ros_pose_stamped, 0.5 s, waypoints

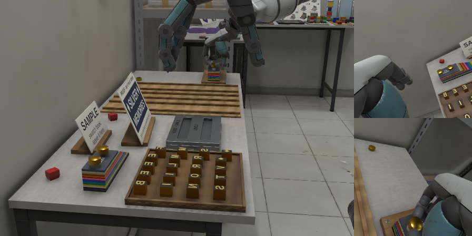R 633 -478 65, 2 1 -100, 71 -71 0, 9, tips 23 36 133, 27 77 135, 9 54 79. L 582 469 290, 0 0 -100, -98 -20 1, 119, tips 22 14 152, 30 -130 154, 6 -130 154. Base. Camera 544 1115 415, 14 -93 -34, -99 -15 0
right_pose: {position: {x: 0.6327, y: -0.4785, z: 0.0654}, orientation: {x: -0.924, y: -0.383, z: -0.009, w: 0.001}}
right_gripper: {position: 0.0090}
right_thumb: {thumb_x: 0.0231, thumb_y: 0.0362, thumb_z: 0.1330}
right_index: {index_x: 0.0266, index_y: 0.0767, index_z: 0.1351}
right_middle: {middle_x: 0.0089, middle_y: 0.0545, middle_z: 0.0795}
left_pose: {position: {x: 0.5816, y: 0.4689, z: 0.2902}, orientation: {x: 0.774, y: -0.633, z: -0.001, w: 0.003}}
left_gripper: {position: 0.1190}
left_thumb: {thumb_x: 0.0216, thumb_y: 0.0135, thumb_z: 0.1519}
left_index: {index_x: 0.0299, index_y: -0.1297, index_z: 0.1536}
left_middle: {middle_x: 0.0058, middle_y: -0.1302, middle_z: 0.1545}
base: {forward: 0.0000, left: 0.0000, turn_left: 0.000}

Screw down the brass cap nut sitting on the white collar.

right_pose: {position: {x: 0.6347, y: -0.4786, z: 0.0663}, orientation: {x: -0.724, y: -0.690, z: -0.005, w: -0.004}}
right_gripper: {position: 0.0153}
right_thumb: {thumb_x: 0.0232, thumb_y: 0.0311, thumb_z: 0.1330}
right_index: {index_x: 0.0262, index_y: 0.0826, index_z: 0.1345}
right_middle: {middle_x: 0.0089, middle_y: 0.0538, middle_z: 0.0806}
left_pose: {position: {x: 0.5799, y: 0.4682, z: 0.2913}, orientation: {x: 0.774, y: -0.633, z: 0.001, w: 0.002}}
base: {forward: 0.0001, left: -0.0001, turn_left: 0.000}
